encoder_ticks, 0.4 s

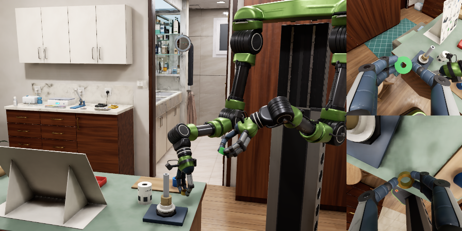R joints 13 8 85 38 -82 105, 534 -257 856, -2 -1 -100, -49 -87 2, 25, tips 0 -20 144, 12 21 146, -12 22 147. L joints -18 7 109 48 -76 67, 594 -50 1082, 70 -35 -62, -45 -89 0, 24, tips 0 21 145, 12 -20 146, -12 -20 146. Torso joints 728. Base. Camera 1543 442 1399, -78 -59 -18, -60 80 1
2192,2135,3015,2476,1116,3241,25,0,-20,144,12,21,146,-12,22,147,1839,2128,3292,2596,1184,2815,24,0,21,145,12,-20,146,-12,-20,146,728,0,0,2048

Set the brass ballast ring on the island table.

2194,2128,2950,2480,1175,3198,10,0,6,132,12,0,138,-12,-2,137,1839,2128,3292,2595,1184,2815,9,0,-4,134,12,3,137,-12,4,136,728,0,0,2048
